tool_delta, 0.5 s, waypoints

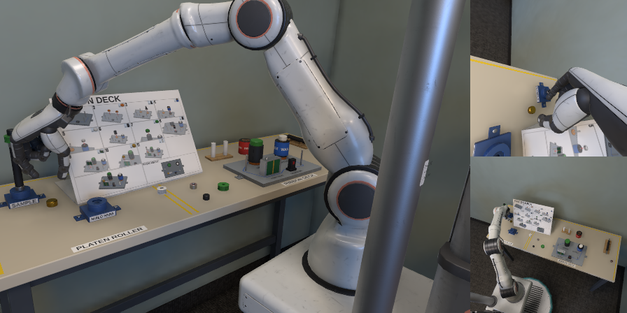R -461 352 843, 0 96 27, -100 1 -4, 27, tips 22 32 177, 22 100 178, 9 61 105, -14 57 94, -30 55 84. Base. Camera 450, 2 32 95, 100 -5 0

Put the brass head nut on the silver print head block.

R511503546494498485501t500500500i500499500m500500500r500500500l500500500 B500500500
